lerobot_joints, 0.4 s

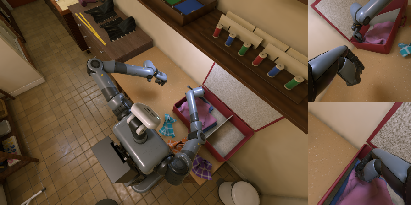R joints 60 5 -53 55 28 -64 57, 691 93 87, -9 11 -99, 99 7 -9, 0, tips 16 37 123, 24 50 125, 6 48 123, -14 43 56. L joints 34 114 -45 133 106 -32 -5, 474 311 215, -2 -1 -100, -80 60 1, 0, tips 23 -44 81, 24 -48 124, 6 -43 75, -13 -40 67. Torso joints 660. Base. Camera -24 -187 1218, 30 36 -88, 77 -64 0
{"right_j1.pos": 59.8, "right_j2.pos": 4.7, "right_j3.pos": -53.5, "right_j4.pos": 55.2, "right_j5.pos": 28.4, "right_j6.pos": -64.2, "right_j7.pos": 56.9, "right_grip.pos": 0, "right_thumb_x.pos": 16.0, "right_thumb_y.pos": 36.6, "right_thumb_z.pos": 123.2, "right_index_x.pos": 23.7, "right_index_y.pos": 49.8, "right_index_z.pos": 124.7, "right_middle_x.pos": 5.6, "right_middle_y.pos": 48.4, "right_middle_z.pos": 122.9, "right_ring_x.pos": -13.6, "right_ring_y.pos": 42.7, "right_ring_z.pos": 56.2, "left_j1.pos": 33.8, "left_j2.pos": 114.4, "left_j3.pos": -44.5, "left_j4.pos": 132.6, "left_j5.pos": 106.3, "left_j6.pos": -31.5, "left_j7.pos": -5.1, "left_grip.pos": 0, "left_thumb_x.pos": 23.1, "left_thumb_y.pos": -43.9, "left_thumb_z.pos": 80.7, "left_index_x.pos": 23.5, "left_index_y.pos": -47.6, "left_index_z.pos": 124.0, "left_middle_x.pos": 5.6, "left_middle_y.pos": -43.4, "left_middle_z.pos": 75.2, "left_ring_x.pos": -13.1, "left_ring_y.pos": -40.2, "left_ring_z.pos": 66.9, "t1.pos": 660.3, "forward.pos": 0.0, "left.pos": 0.0, "turn_left.pos": 0.0}

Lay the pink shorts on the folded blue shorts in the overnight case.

{"right_j1.pos": 59.7, "right_j2.pos": 4.6, "right_j3.pos": -53.8, "right_j4.pos": 54.7, "right_j5.pos": 25.1, "right_j6.pos": -62.9, "right_j7.pos": 60.5, "right_grip.pos": 0, "right_thumb_x.pos": 21.9, "right_thumb_y.pos": 69.9, "right_thumb_z.pos": 106.7, "right_index_x.pos": 21.7, "right_index_y.pos": 30.0, "right_index_z.pos": 114.8, "right_middle_x.pos": 5.6, "right_middle_y.pos": 36.4, "right_middle_z.pos": 114.5, "right_ring_x.pos": -13.4, "right_ring_y.pos": 42.6, "right_ring_z.pos": 56.3, "left_j1.pos": 33.8, "left_j2.pos": 114.3, "left_j3.pos": -44.5, "left_j4.pos": 132.6, "left_j5.pos": 106.2, "left_j6.pos": -31.6, "left_j7.pos": -5.0, "left_grip.pos": 0, "left_thumb_x.pos": 23.1, "left_thumb_y.pos": -44.1, "left_thumb_z.pos": 80.8, "left_index_x.pos": 23.6, "left_index_y.pos": -47.1, "left_index_z.pos": 124.0, "left_middle_x.pos": 5.6, "left_middle_y.pos": -43.7, "left_middle_z.pos": 75.4, "left_ring_x.pos": -13.0, "left_ring_y.pos": -40.1, "left_ring_z.pos": 67.1, "t1.pos": 660.3, "forward.pos": 0.0, "left.pos": 0.0, "turn_left.pos": 0.0}
